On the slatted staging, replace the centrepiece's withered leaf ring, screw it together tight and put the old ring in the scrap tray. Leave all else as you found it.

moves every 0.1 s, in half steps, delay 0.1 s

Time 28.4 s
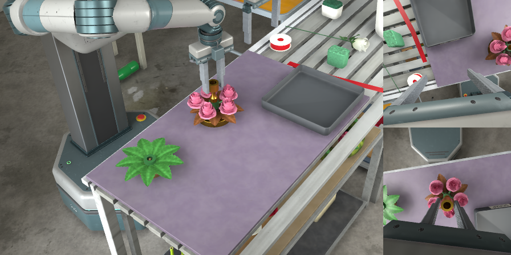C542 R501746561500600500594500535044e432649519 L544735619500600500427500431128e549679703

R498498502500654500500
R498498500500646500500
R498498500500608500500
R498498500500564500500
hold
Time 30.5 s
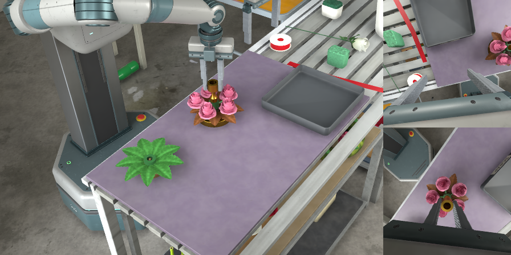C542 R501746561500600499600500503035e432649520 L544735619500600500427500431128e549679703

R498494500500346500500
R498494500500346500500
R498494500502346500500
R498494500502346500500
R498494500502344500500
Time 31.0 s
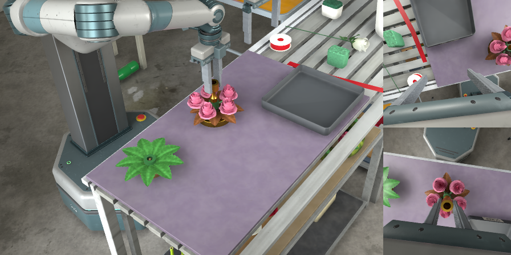C542 R501746561500600500548500587035e432656516 L544735619500600500427500431128e549679703

R498494500500344500500e501534488
R498494500500344500500
R498494500500346500500
R498494500500346500500
R498494500500346500500
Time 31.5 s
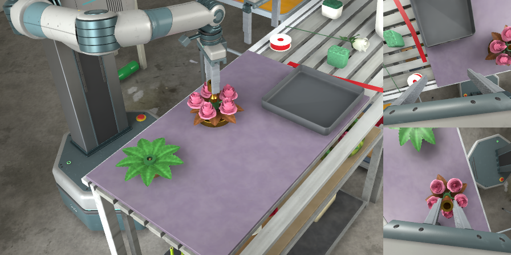C542 R501746561500600500449500586035e432663513 L544735619500600500427500431128e549679703

R498494500500346500500e501526494
R498494500500344500500
R498494500500344500500
R498494500500344500500
R498494500500346500500e504522499
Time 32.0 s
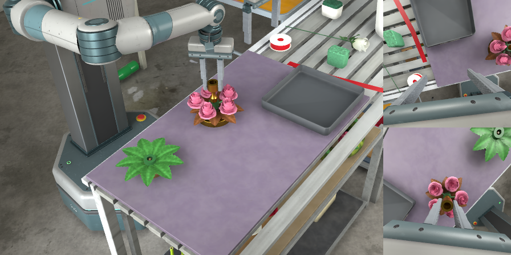C542 R501746561500600500400500498035e432668512 L544735619500600500427500431128e549679703

R498494500500346500500
R498494500500346500500
R498494500500344500500
R498494500500344500500e504514501
R498494500500344500500
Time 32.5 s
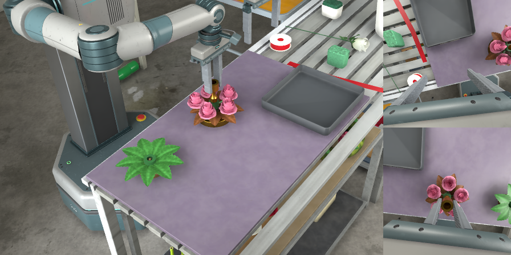C542 R501746561500600500451500413035e432672511 L544735619500600500427500431128e549679703

R498494500500346500500
R498494500500354500500
R498494500500392500500
R498494500500436500500
hold
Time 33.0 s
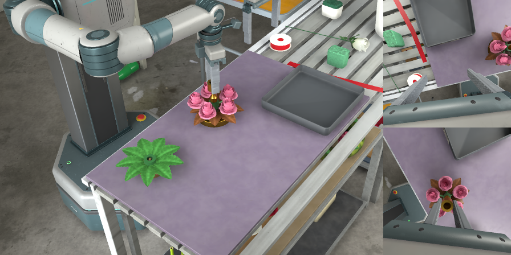C542 R501746561500600500540500408035e432674511 L544735619500600500427500431128e549679703

hold
hold
hold
R498494500500500500510
R498494500500500500508
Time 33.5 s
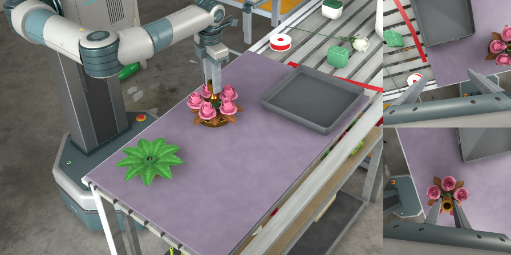C542 R501746561500600500547500412035e432674511 L544735619500600500427500431128e549679703

hold
R496498501
R496498501500508500500
R496498501500548500500
R498498502500592500500
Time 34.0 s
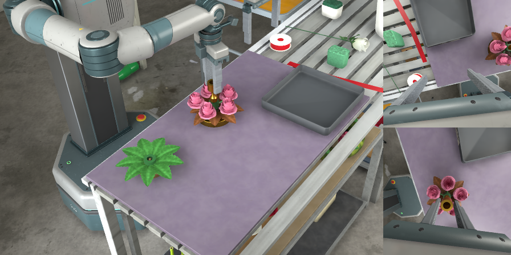C542 R501745561500600500545500411043e432674511 L544735619500600500427500431128e549679703

R498498502500626500500e503486505
R498498502500644500500
R498498500500650500500
R496500499500652500500
R498500500500654500500
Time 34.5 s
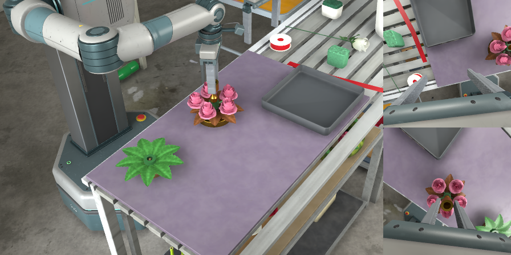C542 R501745561500600500463500407043e432671511 L544735619500600500427500431128e549678703

R498498500500654500500e503482507
R498498500500654500500
R496498499500654500500
R496498501500654498500
R498498502500654498500e501478506
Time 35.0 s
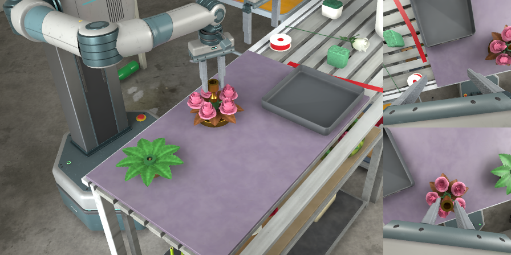C542 R501745561500600500401500485043e432667512 L544735619500600500427500431128e549679703

R498498500500654500500
R498498502500654500500
R498498500500654500500
R498498500500654498500e500474508
R498498500500654498500
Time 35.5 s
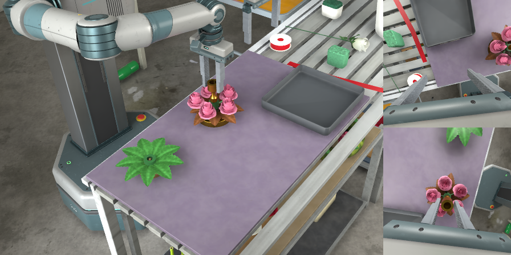C542 R501745561500600500437500578043e432662514 L544735619500600500427500431128e549679703

R496498499500654500500
R498498502500654500500
R498498502500654500500
R498498500500654500500e503464517
R496498499500654500500
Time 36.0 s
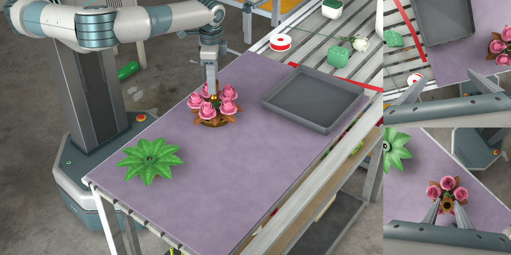C542 R501745561500600500535500594043e432656516 L544735619500600500427500431128e549679703

R498498500500654500500
R498498502500654500500
R498498500498654500500
R496498499500654500500
R498498500498654500500
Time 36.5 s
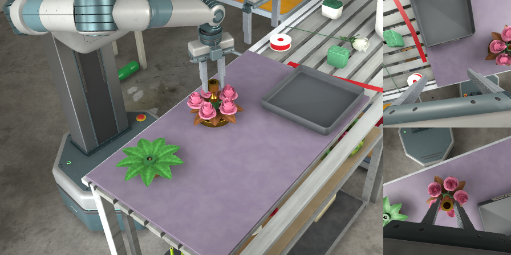C542 R501745561500600500599500517043e432648520 L544735619500600500427500431128e549679703

R496498499500646500500
R498498500500608500500
hold
hold
R498498500500510500460
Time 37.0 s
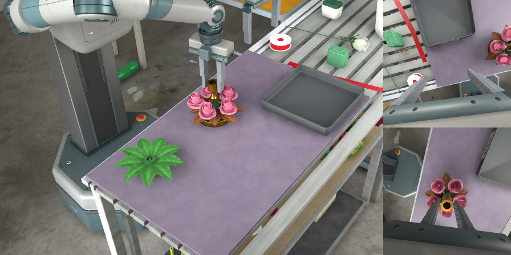C542 R501745561500600500583500444043e433643523 L544735619500600500427500431128e549679703

R496498501500504500460
R498498500500500500464
R498498500500500500500
hold
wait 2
R498498500500454500500
